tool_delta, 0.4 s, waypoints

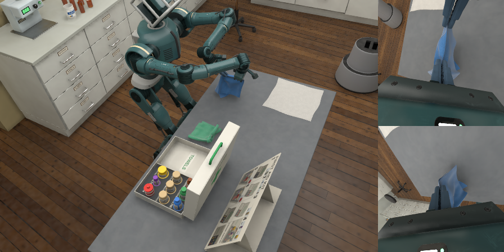R 208 1188 1423, 3 91 42, -47 39 -79, 2. L 119 1190 1470, 55 83 7, -46 38 -80, 3. Base. Camera 1343, -6 74 67, 100 8 0

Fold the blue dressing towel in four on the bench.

R500501501 L500500500500500500499 B500500500
